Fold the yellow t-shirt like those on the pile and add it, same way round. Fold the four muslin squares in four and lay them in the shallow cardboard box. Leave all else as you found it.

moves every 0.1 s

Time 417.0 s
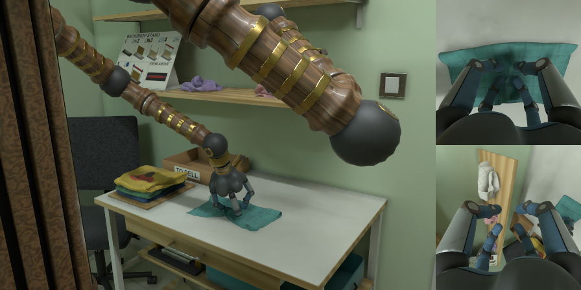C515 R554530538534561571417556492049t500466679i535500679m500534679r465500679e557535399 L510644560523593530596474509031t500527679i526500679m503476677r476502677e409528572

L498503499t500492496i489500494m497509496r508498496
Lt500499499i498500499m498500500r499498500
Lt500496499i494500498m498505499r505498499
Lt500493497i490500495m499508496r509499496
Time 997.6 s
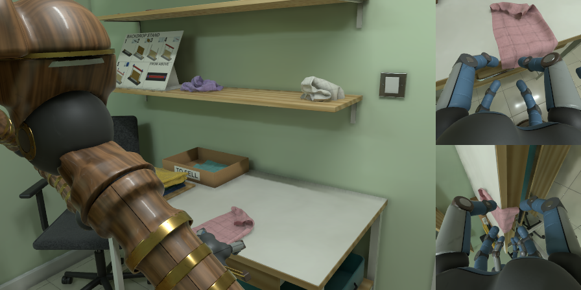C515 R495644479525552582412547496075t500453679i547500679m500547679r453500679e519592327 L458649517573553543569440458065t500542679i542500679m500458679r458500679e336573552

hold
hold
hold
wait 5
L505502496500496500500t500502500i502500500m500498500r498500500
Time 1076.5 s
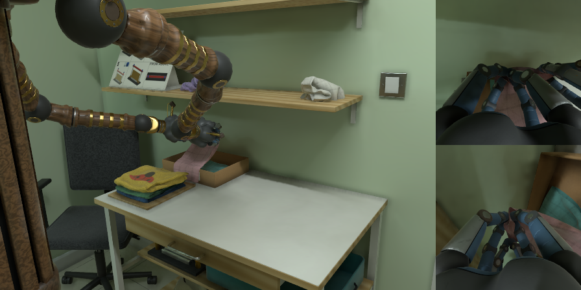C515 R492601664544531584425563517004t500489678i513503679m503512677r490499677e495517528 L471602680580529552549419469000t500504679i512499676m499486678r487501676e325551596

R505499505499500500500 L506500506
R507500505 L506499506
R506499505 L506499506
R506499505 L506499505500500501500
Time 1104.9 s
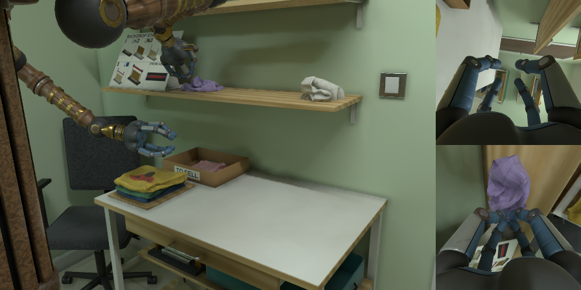C515 R464532662530574559413547486012t500484679i516500678m500516679r484500678e496461531 L450590593597520488522437574049t500534679i535500679m500466679r466500679e302508610

R506494500501498499500t500499500i502500500m500502500r498500500
R506495501500498499500t500494500i507500500m500507500r493500500
R506495501500498500500t500499500i502500500m500502500r498500500
R506496501501498500500t500494500i506500500m500507500r493500500
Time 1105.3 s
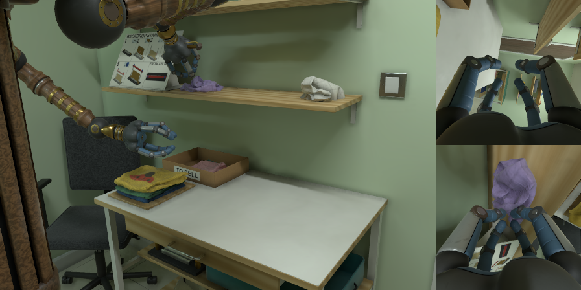C515 R467530663529574561414548483021t500479679i521500678m500520678r479500678e498461530 L450590593597520488522437574049t500534679i535500679m500466679r466500679e302508610

R506497502501498500500t500498500i502500500m500502500r498500500
R506498502501497500500t500493500i507500500m500507500r493500500
R505498503501497500500t500498500i502500500m500502500r498500500
R504499503501497500500t500494500i507500500m500507500r493500500
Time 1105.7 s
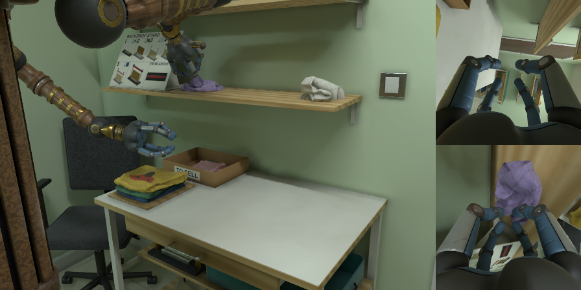C515 R469529665527573562414548480032t500474679i526500678m500526678r474500678e499462529 L450590593597520488522437574049t500534679i535500679m500466679r466500679e302508610

R504499504501497500500t500498501i502500501m500502501r498500501
R505500504501496500500t500493501i507500501m500507501r493500501
R505501504501496499500t500499500i502500500m500502500r498500500e499504501
R506502504501496499500t500494500i506500500m500506500r494500500e498505503
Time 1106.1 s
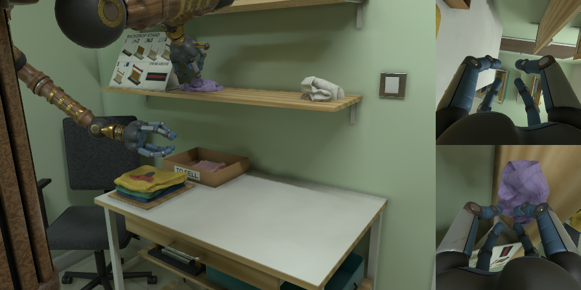C515 R471530668524573564416549476042t500469679i531500679m500531679r469500679e500463529 L450590593597520488522437574049t500534679i535500679m500466679r466500679e302508610

R505502505501496500500t500500499i501500500m500501500r499500500e499507502
R505504505501496500500t500495500i506500500m500506500r495500500
R505505505501496500500t500499500i501500500m500501500r499500500
R506506505t500494500i506500500m500506500r494500500
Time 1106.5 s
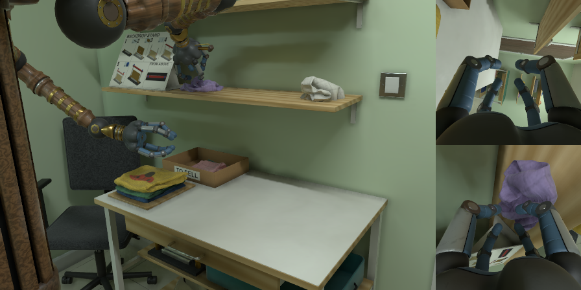C515 R473532671520572567418549471050t500465679i535500679m500535679r465500679e501465529 L450590593597520488522437574049t500534679i535500679m500466679r466500679e302508610

R506509505500498500500t500495500i505500500r495500500
R504513505
R503516505
R502516504
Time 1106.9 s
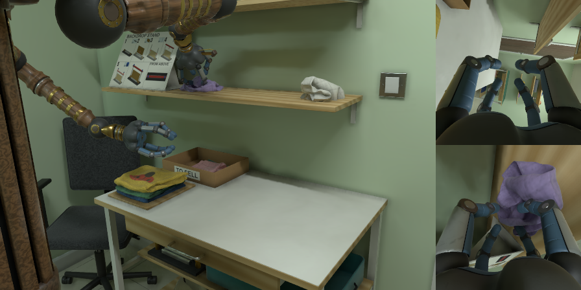C515 R475538674518572567418549469059t500460679i539500679m500539679r461500679e500470530 L450590593597520488522437574049t500534679i535500679m500466679r466500679e302508610

R502511502
R502506500
hold
hold
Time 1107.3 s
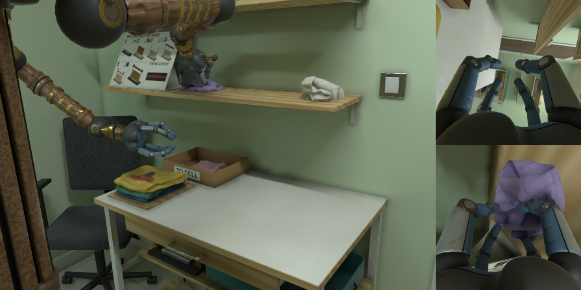C515 R476541676519572567418549470059t500460679i540500679m500539679r461500679e499473531 L450590593597520488522437574049t500534679i535500679m500466679r466500679e302508610

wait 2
R500500498
hold
R500500498
R500500498m501501500
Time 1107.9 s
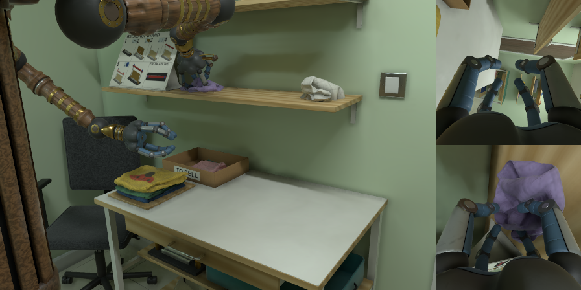C515 R476542676519572567418549470059t500460679i540500679m499539679r461500679e499473531 L450590593597520488522437574049t500534679i535500679m500466679r466500679e302508610

hold
R500500498
Rm500502500
hold
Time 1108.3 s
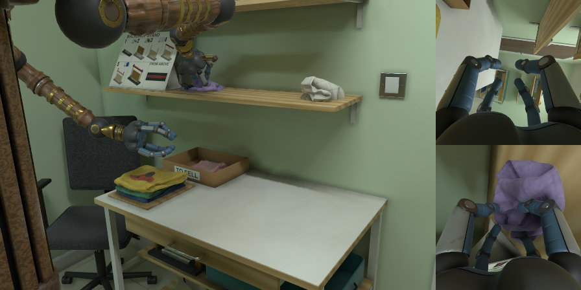C515 R476542676519572567418549470059t500460679i540500679m500540679r461500679e499473531 L450590593597520488522437574049t500534679i535500679m500465679r466500679e302508610

Rm500502501
hold
Rt500502500i499500500r501500500
R500500497t500502499i498500499m500498499r502500499
Rt500506498i493500498m500493498r508500498
R500500497t500503500i497500500m500497500r503500500
R500500496t500503499i496500499m500496499r504500499
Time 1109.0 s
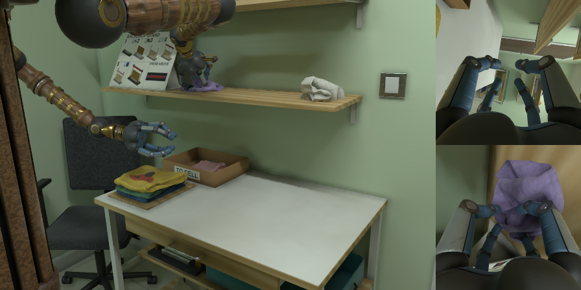C515 R475543675519572567418549470050t500465678i535500678m500535678r465500678e499473531 L450590593597520488522437574049t500534679i535500679m500466679r466500679e302508610

R500500496t500498501i502500501m500502501r498500501
R500500497t500503501i497500501m500497501r503500501
R499500497i498500501
R499501496t500505500i496500500m500496500r504500500
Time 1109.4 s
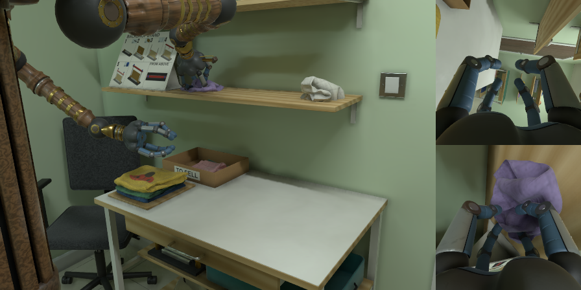C515 R475543674519572567418549470045t500468679i533500679m500533679r467500679e500473531 L450590593597520488522437574049t500534679i535500679m500466679r466500679e302508610

Rt500505500i495500500m500495500r505500500
R500500497t500505500m501495500r505500500
R499500497t500505500i496500500r505500500
R499501496t500505500i495500500m500495500r505500500
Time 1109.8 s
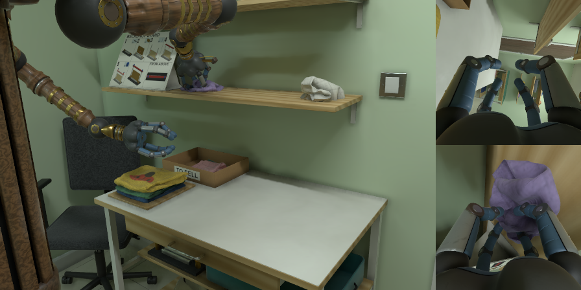C515 R475544674519572567418549470034t500474679i528500679m500527679r473500679e500474530 L450590593597520488522437574049t500534679i535500679m500466679r466500679e302508610

Rt500505500i495500500m500495500r505500500
R500500497t500505500i495500500m500495500r505500500
R500500497t500505500i495500500m500495500r506500500
R500500496t500504500i495500500m500495500r506500500
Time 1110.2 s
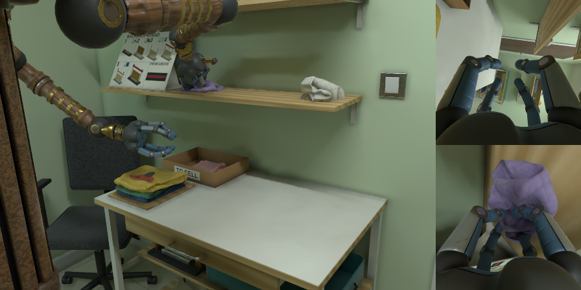C515 R475545673519572567418549470022t500480679i522500679m500522679r478500679e500474530 L450590593597520488522437574049t500534679i535500679m500466679r466500679e302508610

R500500496t500504500i495500500m500495500r506500500
R499500496i495500500m500495500
R499500497t500509495i487500493m500487493r513500492
R500500498t500517490i478500486m500477486r523500485
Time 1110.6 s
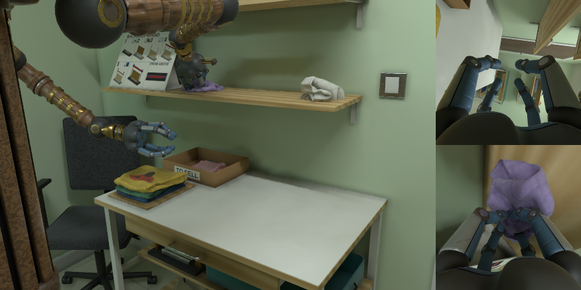C515 R475545673519572567418549470009t500486677i514500677m500514677r486500677e501474530 L450590593597520488522437574049t500534679i535500679m500466679r466500679e302508610

Ri481500488r521500487
Rt500519488i475500483m500474482r528500481
Rt500521487i473500481m500471480r530500479
Ri473500481
Rr530500479
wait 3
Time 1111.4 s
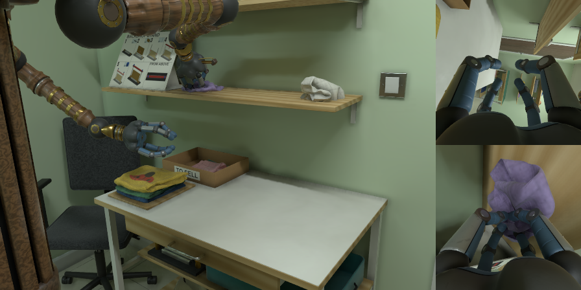C515 R475545673519572567418549470007t500487677i513500676m500514676r487500677e501474530 L450590593597520488522437574049t500534679i535500679m500466679r466500679e302508610

R499494496
R499490493
R498485490
R498482488
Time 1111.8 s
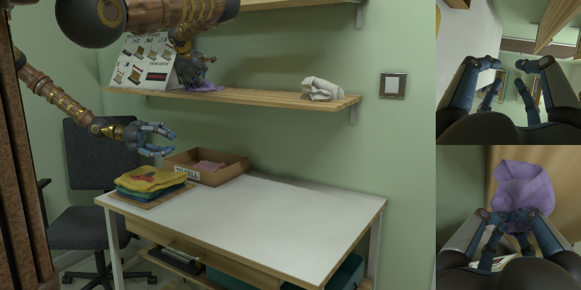C515 R474542671519572567418549470007t500487677i513500676m500514676r487500677e503472528 L450590593597520488522437574049t500534679i535500679m500466679r466500679e302508610

R497482486501501500500e505488494
R496484485502501500500e505488495
R496485484503502499500
R496486483502502499500
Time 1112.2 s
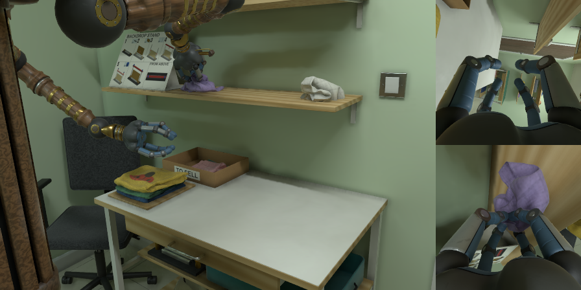C515 R473535665520570569418551473007t500487677i513500676m500514676r487500677e507465525 L450590593597520488522437574049t500534679i535500679m500466679r466500679e302508610

R497486483502502499500
R497486482503502499500
R496488480
R497488480502502500500
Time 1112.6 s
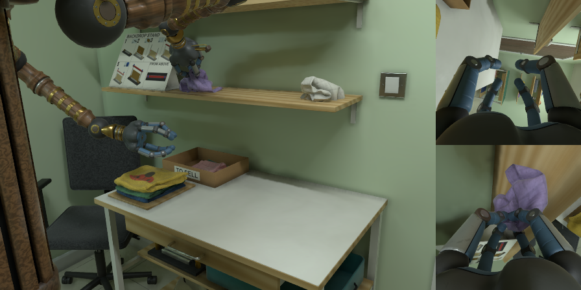C515 R471529657523567571418553477007t500487677i513500676m499514676r487500677e511461521 L450590593597520488522437574049t500534679i535500679m500466679r466500679e302508610

R497490481503502499500e504492494
R497492483502501499500m501471479
R497494487501501500500
R498496491501501500500
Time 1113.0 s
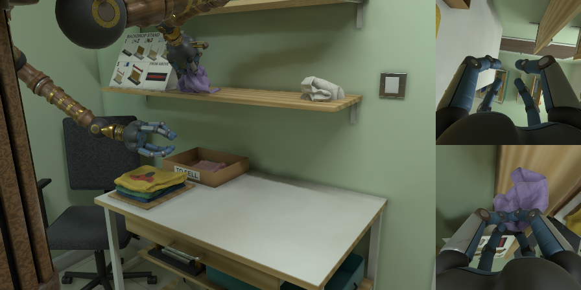C515 R470525651525564572418554481007t500487677i513500676m499514676r487500677e513457517 L450590593597520488522437574049t500534679i535500679m500466679r466500679e302508610

R500498494
hold
hold
hold
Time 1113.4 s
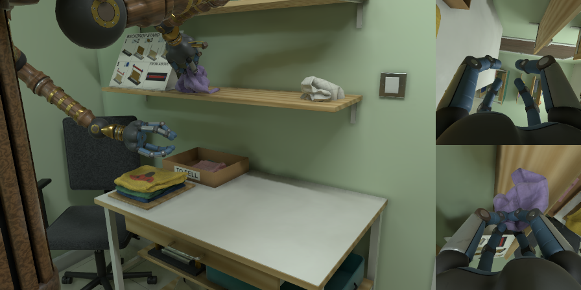C515 R470525650526564572418554481007t500487677i513500676m499514676r487500677e514457517 L450590593597520488522437574049t500534679i535500679m500466679r466500679e302508610

hold
hold
hold
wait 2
R503496492
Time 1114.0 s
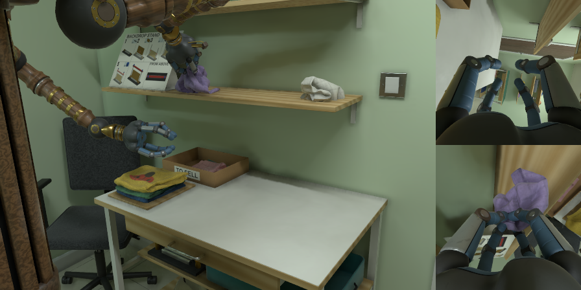C515 R470525649526564572418554481007t500487677i513500676m499514676r487500677e514457517 L450590593597520488522437574049t500534679i535500679m500465679r466500679e302508610

R507492485501500500500
R511488477502500499500
R514486472503500499500e516489479
R514486470503500499500
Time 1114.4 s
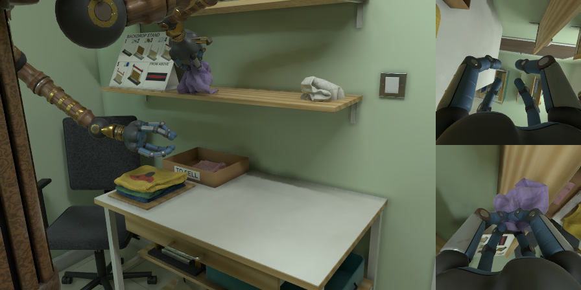C515 R476520639526561575419556483007t500487677i513500676m499514676r487500677e520453509 L450590593597520488522437574049t500534679i535500679m500466679r466500679e302508610

R513487470502500499500
R513489470502500499500
R513492470502500499500
R513494470503500499500e515495475
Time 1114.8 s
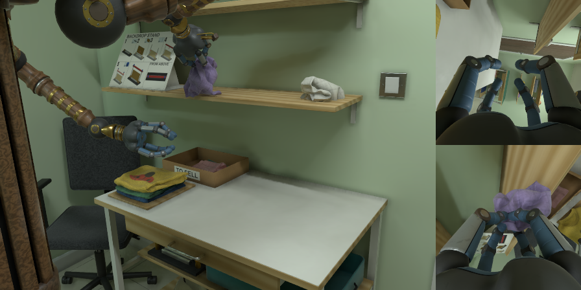C515 R482516627527558577420558485007t500487677i513500676m499514676r487500677e528449497 L450590593597520488522437574049t500534679i535500679m500465679r466500679e302508610

R513495469503500499500
R512497468
R511499468501500500500
R511501467501500500500
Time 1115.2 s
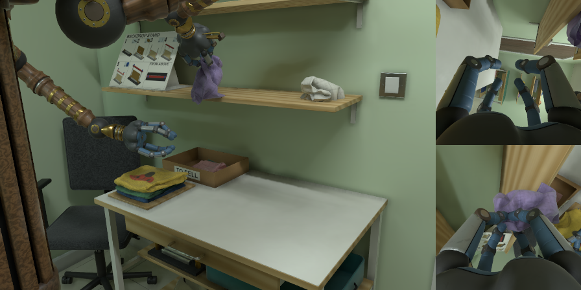C515 R487515613527556578420559486007t500487677i513500676m500514676r487500677e535447485 L450590593597520488522437574049t500534679i535500679m500466679r466500679e302508610

R511502467
R510503467e516515473
R510503466501500499500e517521472
R510504466
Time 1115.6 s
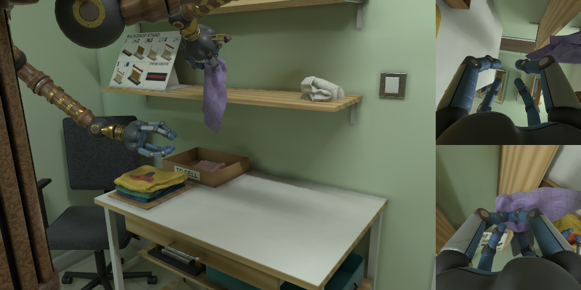C515 R492516599528554579421559487007t500487677i513500676m500514676r487500677e542452472 L450590593597520488522437574049t500534679i535500679m500465679r466500679e302508610

R509504467
R508506467501500500500
R508506468
R508507469
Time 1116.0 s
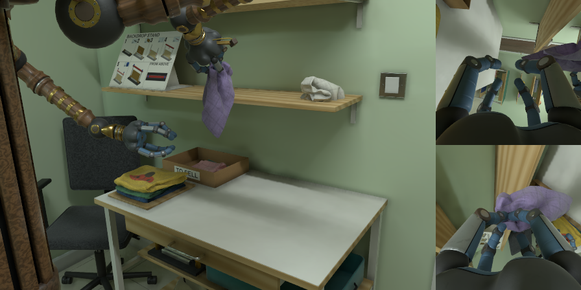C515 R496519585528553580421560488007t500487677i513500676m499514676r487500677e547454458 L450590593597520488522437574049t500534679i535500679m500466679r466500679e302508610

R508507470
R508510471499500500500
R508514472498500501500
R507518472
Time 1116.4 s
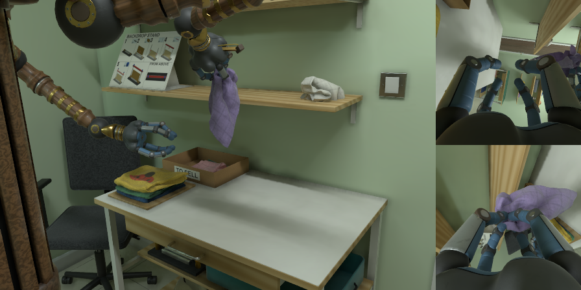C515 R500525572527555579420559487007t500487677i513500676m499514676r487500677e549457445 L450590593597520488522437574049t500534679i535500679m500466679r466500679e302508610

R507519473498501500500e503508479
R506518476498500500500e502506480
R505517480498500501500e502509482
R503514485e501509489
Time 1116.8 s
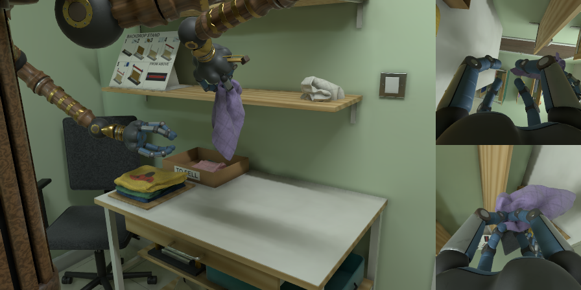C515 R503533563527557577420558485007t500487677i513500676m499514676r487500677e550461436 L450590593597520488522437574049t500534679i535500679m500466679r466500679e302508610

R502509490
R501504494
hold
R499499499
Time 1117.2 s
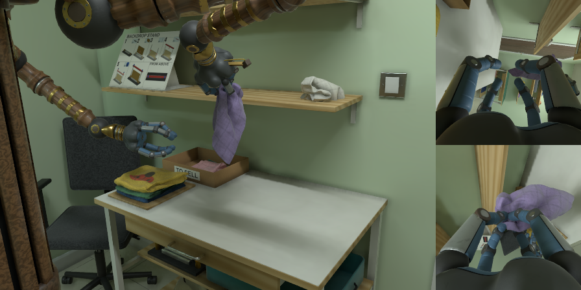C515 R503535561527557577420558485007t500487677i513500676m499514676r487500677e551463433 L450590593597520488522437574049t500534679i535500679m500466679r466500679e302508610

hold
hold
hold
hold
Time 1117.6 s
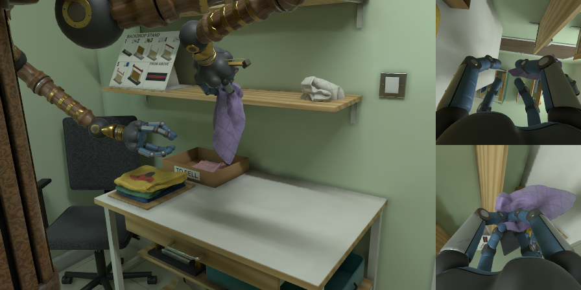C515 R503535561527557577420558485007t500487677i513500676m499514676r487500677e551463433 L450590593597520488522437574049t500534679i535500679m500465679r466500679e302508610

R499500499
hold
hold
hold
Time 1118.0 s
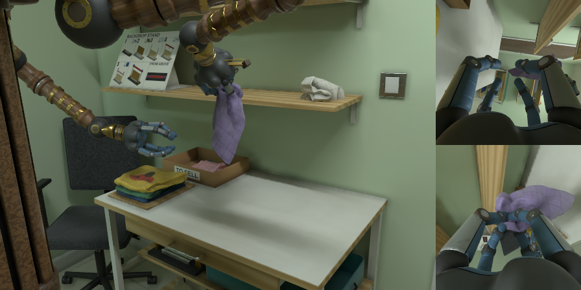C515 R503535561527557577420558485007t500487677i513500676m499514676r487500677e551463433 L450590593597520488522437574049t500534679i535500679m500466679r466500679e302508610

hold
hold
hold
hold
L503500494497500499500
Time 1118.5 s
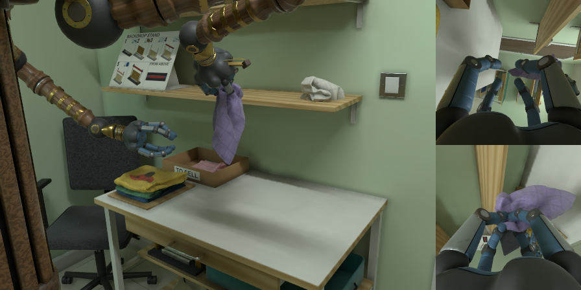C515 R503535561527557577420558485007t500487677i513500676m499514676r487500677e551463433 L450590593597520488522437574049t500534679i535500679m500466679r466500679e302508610

L507501488494500498500
L511502481491499498500
L513502478488499497500
L513502476487499496500
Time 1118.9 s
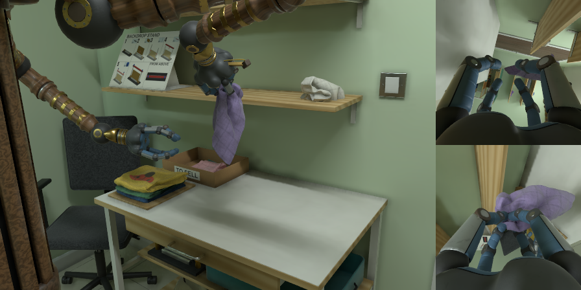C515 R503535561527557577420558485007t500487677i513500676m499514676r487500677e551463433 L455591586598515487519447582049t500534679i535500679m500465679r466500679e306514610

L513503476487499496500
L514504477487500496500
L514504479487500497500
L514503479487499497500
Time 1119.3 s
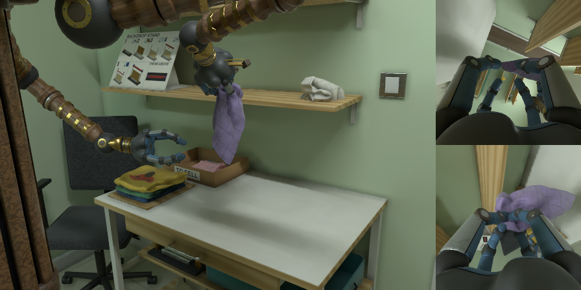C515 R503535561527557577420558485007t500487677i513500676m499514676r487500677e551463433 L461592576599506485516463592049t500534679i535500679m500465679r466500679e313524609

L513503480487499496500i499500500m500501500
R499499499 L513504481487499496500
L514504483487499496500e515523492
L514504484487500496500e516522492
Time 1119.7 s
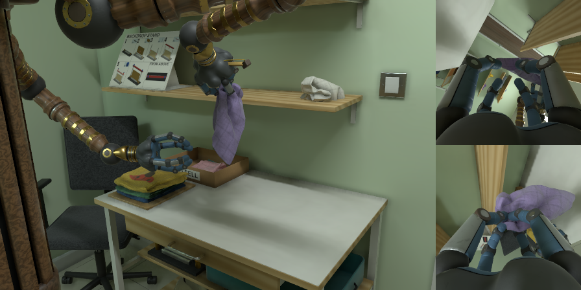C515 R503535561527557577420558485007t500487677i513500676m499514676r487500677e551463433 L468594569599497487513482598048t500534679i534500679m500466679r466500679e319534605

L513504485487500496500e517521492
L513504487487499497500e517520492
L514503487487499497500
L513504488487499496500
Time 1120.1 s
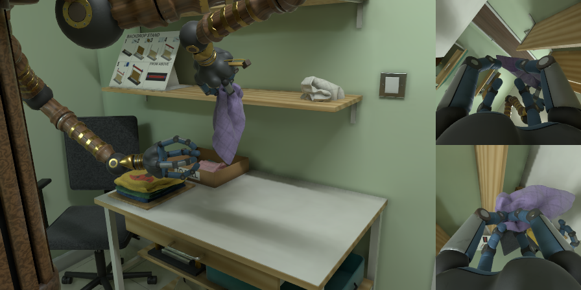C515 R503535561527557577420558485007t500487677i513500676m499514676r487500677e551463433 L475596563599488489512502599048t500534679i534500679m500466679r466500679e326543602

L513504488487499496500
L512505488487499497500
L512505488487499497500
L512505489487499496500
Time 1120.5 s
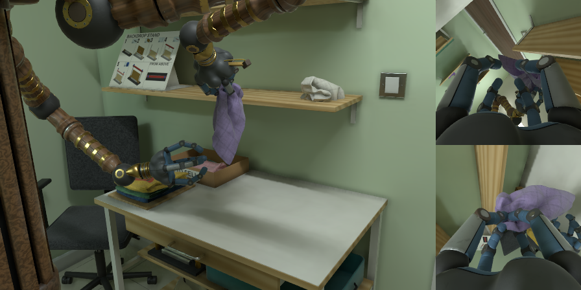C515 R503535561527557577420558485007t500487677i513500676m499514676r487500677e551463433 L481598558598481493511521597048t500534679i534500679m500466679r466500679e334551597

L512505490487499496500
L512505490487499497500
L511505490486499497500
L511506491486499496500
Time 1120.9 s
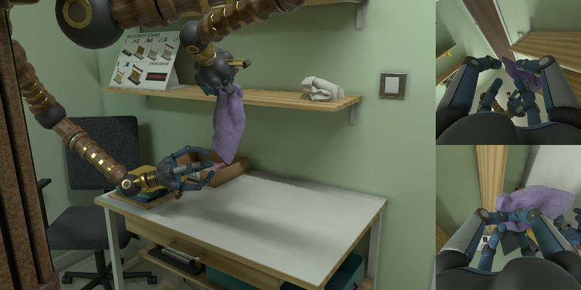C515 R503535561527557577420558485007t500487677i513500676m499514676r487500677e551463433 L487600554596474499512540591048t500534679i534500679m500466679r466500679e341559591

L511506491487499496500
L511505492487499497500
L510505493487499497500
L508505494489499497500
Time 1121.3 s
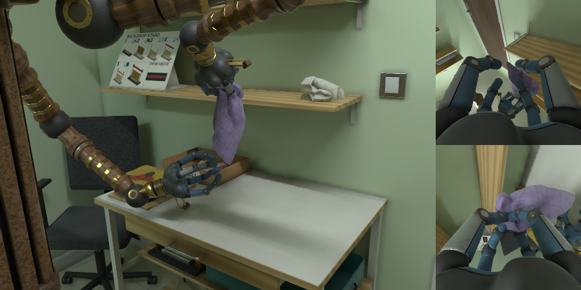C515 R504535561527557577420558485007t500487677i513500676m499514676r487500677e551463433 L492602551595468506514557581048t500534679i534500679m500466679r466500679e347566584

L507505495490499497500
L505503497492499498500
L503502498495500499500e503507491
hold
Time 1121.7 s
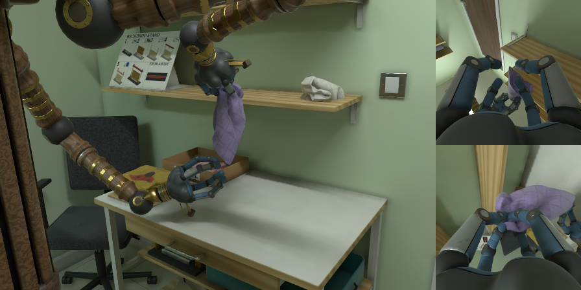C515 R504535561527557577420558485007t500487677i513500676m499514676r487500677e551463433 L495604550593466510516566574048t500534679i534500679m500466679r466500679e350571578

L499500500499500500500
hold
hold
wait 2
L498498500
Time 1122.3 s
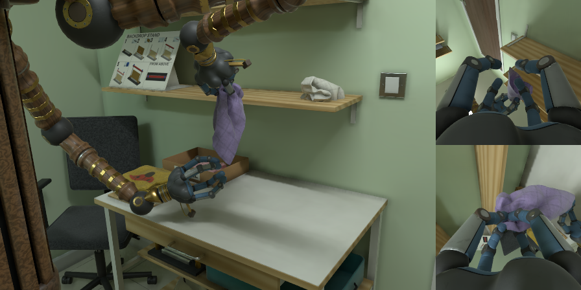C515 R504535561527557577420558485007t500487677i513500676m499514676r487500677e551463433 L495605550593466511516567573048t500534679i534500679m500466679r466500679e350571578

L497498500
hold
hold
hold
L501498500
